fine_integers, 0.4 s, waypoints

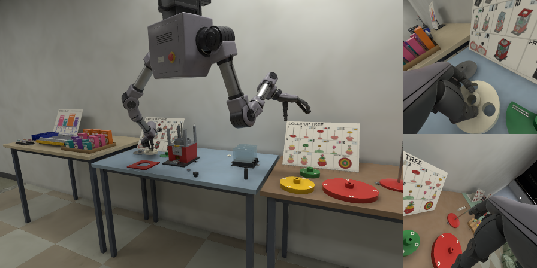R 480 -353 354, 5 -38 -92, 70 -64 30, 96, tips 15 -12 123, 26 105 124, 5 106 125, -16 106 122, -40 102 103. L 171 654 62, 22 3 -97, 10 -100 0, 13, tips 12 -28 124, 22 -69 126, 5 -43 69, -11 -40 61, -27 -38 56. Base. Camera -741 -953 524, 66 73 -20, 74 -67 -4
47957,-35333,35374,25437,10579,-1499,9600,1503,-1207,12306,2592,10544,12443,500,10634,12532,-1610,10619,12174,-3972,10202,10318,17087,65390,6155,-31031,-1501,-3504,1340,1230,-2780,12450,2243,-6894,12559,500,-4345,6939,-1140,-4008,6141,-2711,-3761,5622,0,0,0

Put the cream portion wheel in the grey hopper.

47971,-35355,35381,25429,10572,-1498,9600,1499,-1201,12307,2591,10539,12445,500,10631,12533,-1610,10615,12175,-3972,10200,10320,19226,59916,13579,-31044,-2045,-3503,35,1823,-4762,11861,2046,-4829,11885,500,-4346,6542,-1143,-4106,5697,-2714,-3863,5288,0,-23,-2
